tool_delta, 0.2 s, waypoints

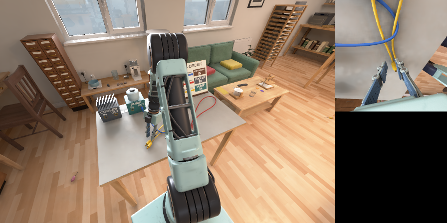R -110 661 471, -16 96 -22, 82 0 -58, 29. Base. Camera 704, 0 69 73, 100 0 0

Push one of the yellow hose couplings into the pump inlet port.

R505498501500500499500 B500500500
